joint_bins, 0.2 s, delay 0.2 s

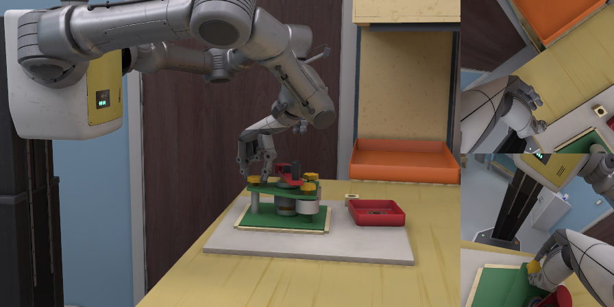R joints 96 38 -111 90 -33 62 68, 475 -12 108, -2 0 -100, -88 47 2, 14, tips 15 29 134, 18 69 135, 7 48 68, -11 45 61. L joints 44 71 -30 124 93 -99 148, 548 289 188, 0 -71 -71, 0 -71 71, 30, tips 15 -27 135, 26 -74 136, 7 -74 135, -11 -43 71. Torso joints 743. Base. Camera 675 -1395 411, -18 97 -18, 98 18 0

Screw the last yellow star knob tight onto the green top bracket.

128 128 128 128 128 128 128 0 128 128 128 128 128 128 128 128 128 128 128 128 128 128 128 128 128 128 128 75 128 128 128 128 128 128 128 128 128 128 128 128 128 128 128 128
